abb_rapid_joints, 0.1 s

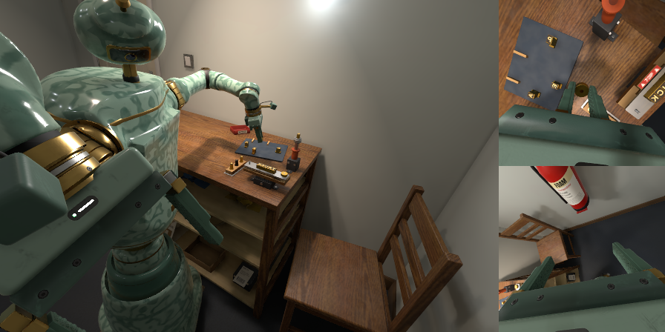R joints -26 75 91 132 150 -139 -68, 327 -453 327, 58 -4 -82, -44 -85 -27, 110. L joints 126 79 -116 129 -133 97 15, 438 372 133, 29 12 -95, -8 -99 -15, 25. Torso joints 280. Base. Camera 390 -574 532, 1 86 -50, 100 3 6
T_ROB_R: MoveAbsJ [-25.9,75.3,90.6,132.0,150.3,-138.8,-67.7], vmax, fine, tool0;
T_ROB_R: g_MoveTo 110.0;
T_ROB_L: MoveAbsJ [125.8,79.0,-115.7,128.5,-133.5,97.3,14.8], vmax, fine, tool0;
T_ROB_L: g_MoveTo 24.6;
Set_torso [279.8];
Set_base [0.0,0.0,0.0];

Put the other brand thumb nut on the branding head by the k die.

T_ROB_R: MoveAbsJ [-25.8,75.2,90.5,131.9,150.1,-138.6,-67.9], vmax, fine, tool0;
T_ROB_L: MoveAbsJ [122.3,73.4,-110.9,131.5,-128.7,99.2,41.0], vmax, fine, tool0;
T_ROB_L: g_MoveTo 0.0;
